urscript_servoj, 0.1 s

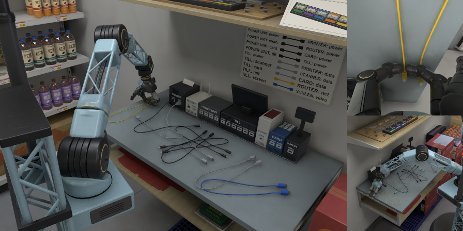R joints -54 53 -8 73 2 45 -60, 638 644 5, 17 6 -98, -32 95 0, 2, tips 0 -15 158, 30 124 157, 0 10 161, -30 124 157. Torso joints 456. Base. Camera -126 -818 851, 47 73 -49, 85 -53 2
servoj([-0.9488, 0.9260, -0.1414, 1.2753, 0.0309, 0.7926, -1.0473])
rq_move(251)
set_thumb([0.000, -0.015, 0.158])
set_index([0.030, 0.124, 0.157])
set_middle([0.000, 0.010, 0.161])
set_ring([-0.030, 0.124, 0.157])
set_torso([0.456])
set_base([0.000, 0.000, 0.0000])

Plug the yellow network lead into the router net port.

servoj([-0.9493, 0.9276, -0.1420, 1.2739, 0.0305, 0.7930, -1.0462])
rq_move(255)
set_thumb([0.000, -0.005, 0.152])
set_index([0.030, 0.119, 0.162])
set_middle([0.000, -0.006, 0.151])
set_ring([-0.030, 0.117, 0.163])
set_base([0.000, 0.000, -0.0004])
